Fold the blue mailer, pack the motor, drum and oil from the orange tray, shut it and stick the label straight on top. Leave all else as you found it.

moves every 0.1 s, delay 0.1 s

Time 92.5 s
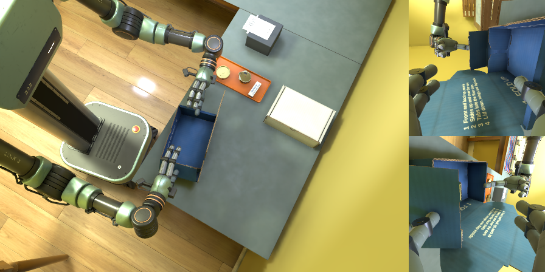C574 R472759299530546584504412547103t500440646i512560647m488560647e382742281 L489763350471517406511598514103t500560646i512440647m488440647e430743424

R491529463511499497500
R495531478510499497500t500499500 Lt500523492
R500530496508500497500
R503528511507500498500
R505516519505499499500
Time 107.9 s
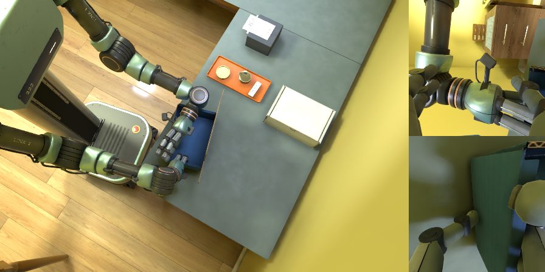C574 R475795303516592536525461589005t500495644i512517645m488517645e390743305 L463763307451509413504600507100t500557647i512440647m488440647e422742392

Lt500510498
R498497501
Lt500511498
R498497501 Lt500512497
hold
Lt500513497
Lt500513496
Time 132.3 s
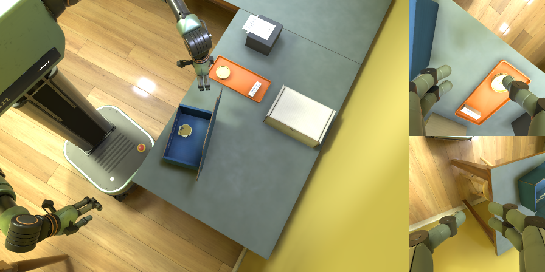C574 R409752260537590524554458573030t500476645i512523647m488523647e329735286 L501769388508600501488500599068t500544645i512458647m488458647e454690452

L538518537500474499500
L533518531500467498500
L523514524501467498500
L511507513501480499500
hold
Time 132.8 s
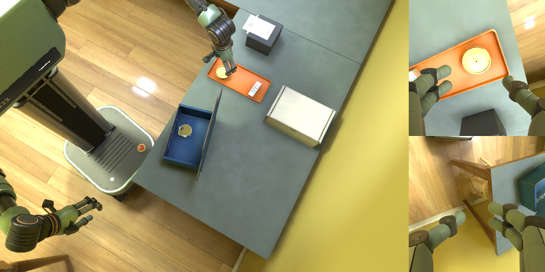C574 R409753260537590524555458573030t500476645i512523647m488523647e329735286 L517778403508600506442500581068t500544645i512458647m488458647e454695448

hold
L498498500500500499500
L498499500
L499503500t500501500i500499500m500498500
L499515499
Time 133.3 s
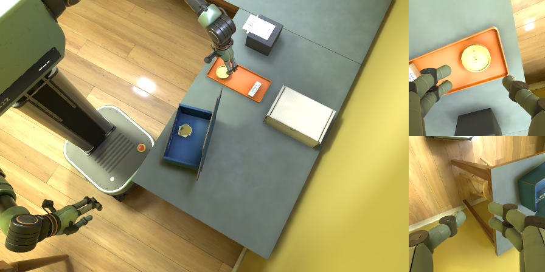C574 R409753260537590524555458573030t500476645i512523647m488523647e329735286 L516778403509599506441500581069t500544645i512458647m488458647e453696448

L499525498
L499530498
L499529499
L498522499
L499513500
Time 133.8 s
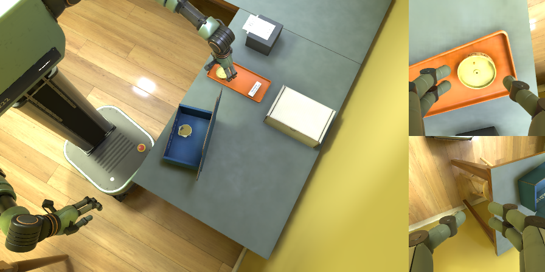C574 R409753260537590524555458573030t500476645i512523647m488523647e329736286 L516792402508600506441500581070t500544645i512457647m488457647e448708441

L499507500
L499502500
hold
hold
L499499500
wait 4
L498499500
hold
L498498499
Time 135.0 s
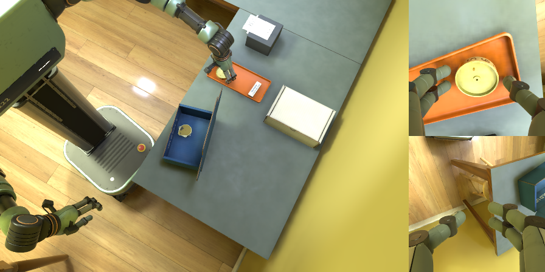C574 R409753260537590524555458573030t500476645i512523647m488523647e329735286 L516795402509599506442500581070t500544645i512457647m488457647e447712439

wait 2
Lt500498500i500501500m500502500
Lt500495500i500505500m500505500
hold
Lt500495500i500505500m500505500
Lt500495500i500505500m500505500
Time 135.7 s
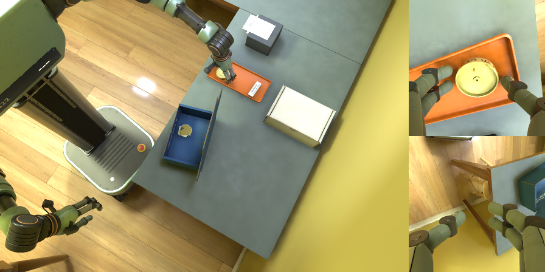C574 R409753260537590524555458573030t500476645i512523647m488523647e329735286 L516795402509599506442500581062t500540645i512461647m488461647e447712439

Lt500495500i500505500m500505500
Lt500495500i500505500m500505500
Lt500495500i500505500m500505500
Lt500499500i500501500m500501500
Lt500495499i500503499m500503499
Lt500492499i500506499m500506499
Lt500490498i500507498m500507499
Lt500490498i500508499m500507499
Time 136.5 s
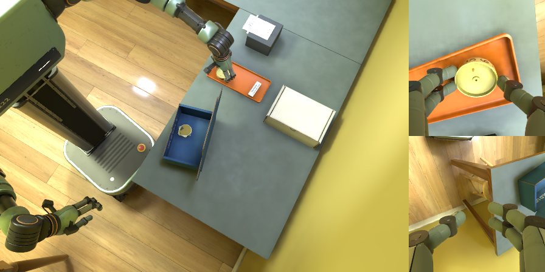C574 R409753260537590524555458573030t500476645i512523647m488523647e329735286 L516795402509599506442500581052t500535646i512466647m488466647e447712439

L499496500m500508499
L499491500
L494476497500502500500
L488459492500505500500
L475460483500510500500
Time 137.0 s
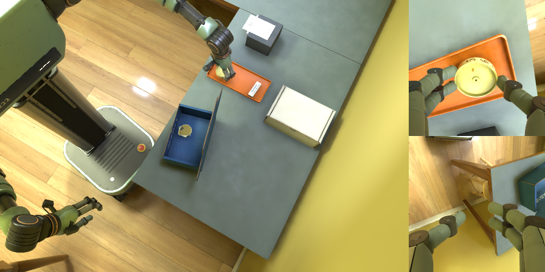C574 R409753260537590524555458573030t500476645i512523647m488523647e329735286 L514785401509599506444500583051t500535645i512466647m488466647e449704445

L462470472500516500500
L458479464500519501500
L462481459500520501500
L472481452500520500500
L486482449500519500500
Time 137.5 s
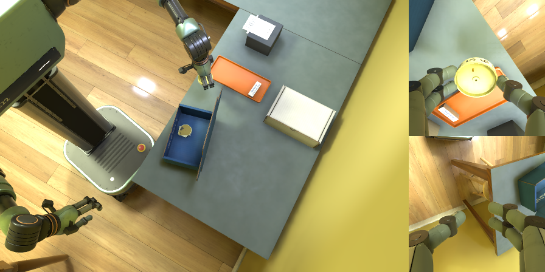C574 R409753260537590524555458573030t500476645i512523647m488523647e329736286 L495773381511599503475500597051t500535645i512466647m488466647e444707445

L493483444500519500500
L496486443500519500500
L497493442500518500500
L498501442500518500500
L498506441500518500500
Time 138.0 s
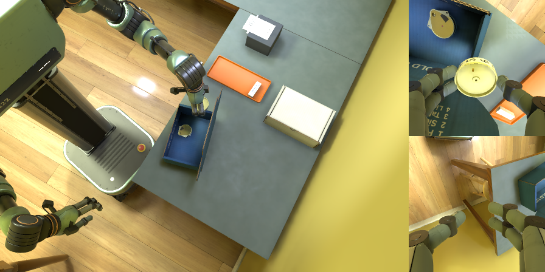C574 R409753260537590524555458573030t500476645i512523647m488523647e329736286 L493768350510599499510500600051t500535645i512466647m488466647e434733406

L498508442500517500500
L499505461500511499500
L499501484500505499500
hold
hold
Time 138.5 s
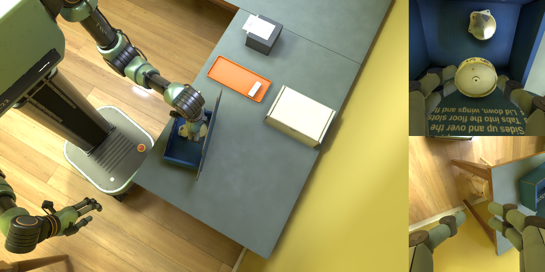C574 R409753259537590524554458573030t500476645i512523647m488523647e329736286 L492770333510599498527500596051t500535645i512466647m488466647e429735385

hold
hold
L500500500
L500500501
L500500502
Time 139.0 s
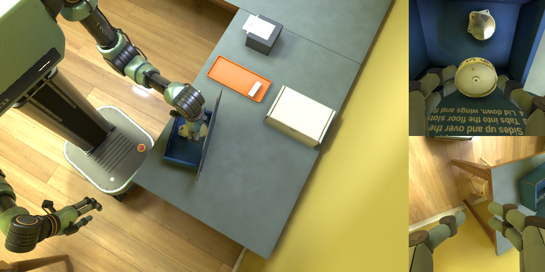C574 R409753259537590524555458573030t500476645i512523647m488523647e329735286 L492771333510599497527500596051t500535645i512466647m488466647e429735385

hold
hold
hold
L499520500
L499541500
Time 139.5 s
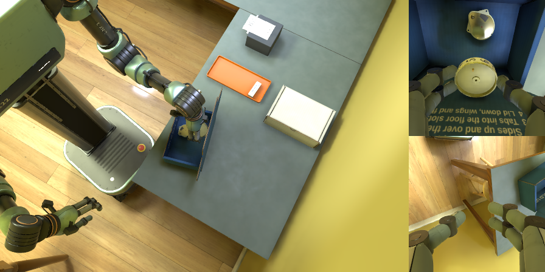C574 R409753260537590524554458573030t500476645i512523647m488523647e329735286 L493774333510599497527500596051t500535645i512466647m488466647e428735386

L498549501
L499545501
L499534501
L499517501
L499507501
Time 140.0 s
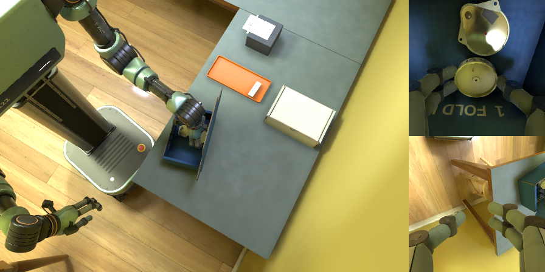C574 R409753260537590524555458573030t500476645i512523647m488523647e329735286 L492794333510599497527500596051t500535645i512466647m488466647e426736386

L499502500
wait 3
Lt500495499i500504499m500504499
Lt500499500i500500501m500500501
L500500501t500501500i500498500m500498500
Lt500503500i500497500m500497500
Lt500504500i500496500m500496500
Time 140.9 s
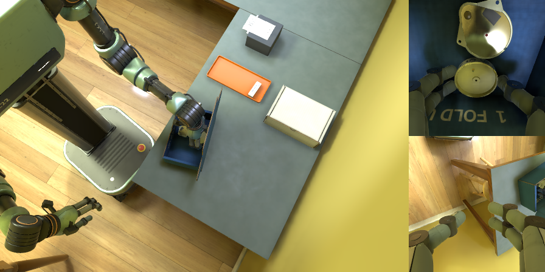C574 R409753260537590524554458573030t500476645i512523647m488523647e329736286 L492795333510599497527500596055t500537645i512465647m488464647e426736386

Lt500507500i500492500m500493500
Lm500495500
Li500493500
Li500496499
Li500499500m500499500
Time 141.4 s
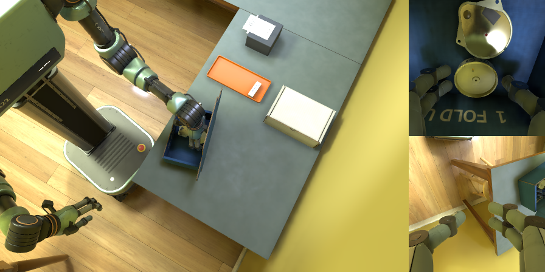C574 R409753260537590524554458573030t500476645i512523647m488523647e329736286 L493795333510599497527500596069t500543645i512456647m488458647e426736386

L499485500i500501500
L499460500
L500445507
L500446519
L501459535500499501500
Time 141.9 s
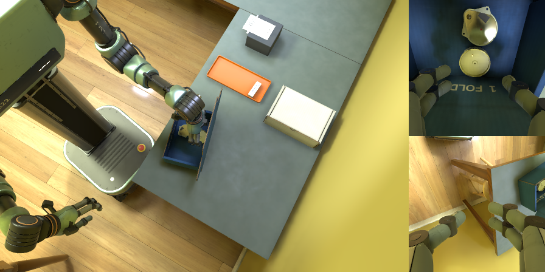C574 R409753259537590524554458573030t500476645i512523647m488523647e329735286 L493776337511599497527500596069t500543645i512457647m488458647e428735390

L502480550500498501500
L503494560500498500500
L502499560500498500500
L502499557
L502499550500498501500
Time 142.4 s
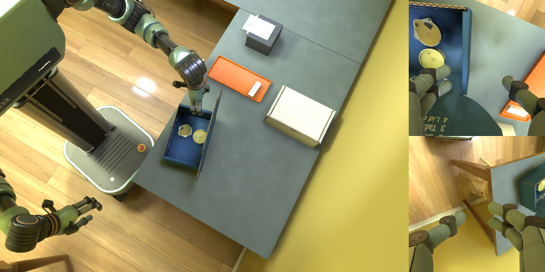C574 R409752260537590524554458573030t500476645i512523647m488523647e329735286 L495771366511599497524500597069t500543645i512457647m488458647e439722429

L502499544500498501500
L507499543500491500500
L516500544500478500500
L526501537500467501500
L535501524499462501500
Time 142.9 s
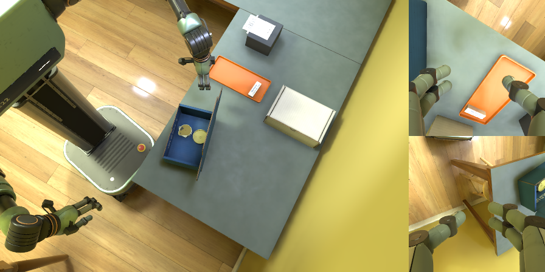C574 R409752260537590524554458573030t500476645i512523647m488523647e329735286 L502771389510600501493500600069t500543645i512457647m488458647e452693451

L543502510499474500500
L550505498500498500500
L554507489501516499500
L554508484501523499500
L546506484501509499500
